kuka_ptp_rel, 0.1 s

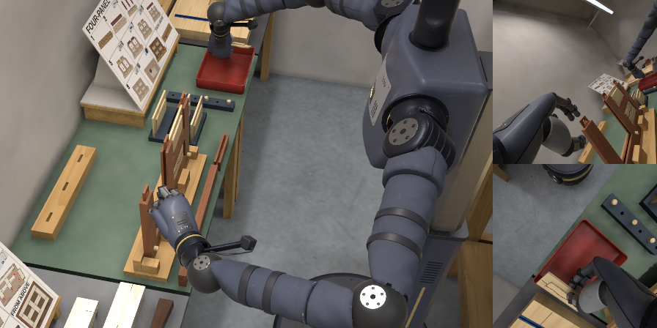R joints 63 55 -89 50 66 -66 -80, 508 -644 915, -6 -87 -50, 4 50 -87, 1, tips 15 35 124, 23 52 125, 6 51 126, -10 43 56, -22 42 51. L joints 44 74 -62 97 -4 35 73, 537 257 1113, 39 -60 -70, -38 58 -72, 35, tips 15 -22 125, 24 -72 126, 6 -72 125, -9 -40 66, -21 -39 60. Torso joints 830. Camera 353 1106 2125, 3 -71 -71, -99 -9 5

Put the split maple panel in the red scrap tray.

R: PTP_REL {A1 -0.84, A2 -1.58, A3 0.02, A4 -2.55, A5 0.13, A6 0.74, A7 -0.73}
R: GRIP(0.4)
L: PTP_REL {A1 0.04, A2 -0.06, A3 -0.03, A4 -0.09, A5 -0.05, A6 0.03, A7 0.04}
